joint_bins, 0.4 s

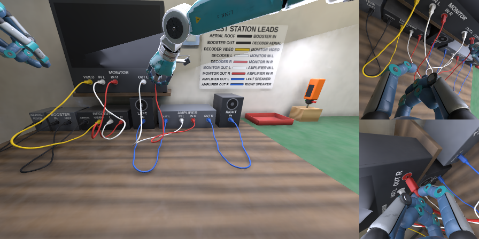R joints 100 18 -85 61 -106 41 83, 650 93 1036, 61 44 -66, -79 28 -54, 0, tips 0 18 96, 7 0 120, 0 -16 68, -7 0 120. L joints 98 98 -85 129 -98 51 42, 467 320 1089, 63 -20 -75, 71 -23 66, 0, tips 0 -18 96, 15 0 123, 0 16 68, -15 0 123. Torso joints 427. Base. Head 0 20. Camera 169 0 1060, 94 0 -34, 0 -100 0

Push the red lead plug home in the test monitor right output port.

126 121 131 109 136 126 111 0 128 128 128 128 128 128 128 128 128 128 128 128 128 127 128 127 128 128 128 0 128 128 128 128 128 128 128 128 128 128 128 128 128 128 128 128 128 128
